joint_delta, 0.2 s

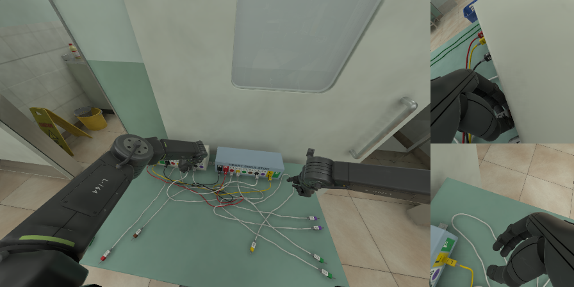R joints 101 71 -129 127 -126 70 4, 432 -311 172, 48 35 -80, -22 -84 -50, 19, tips 13 23 104, 20 55 106, 5 55 105, -8 34 55, -18 33 50. L joints 79 7 -129 55 -101 71 -27, 589 149 43, 14 -13 -98, -1 -99 13, 6, tips 11 -30 104, 20 -48 105, 5 -49 104, -8 -36 48, -18 -35 44. Torso joints 802. Base. Camera 134 -1 695, 70 0 -71, 1 -100 0

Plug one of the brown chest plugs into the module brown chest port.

R500499500498501499499500t499499500i500500500m500501500l499500499 L484477511438520515483494t510457469i495525486m498522486r499500499l500500499 B500500500
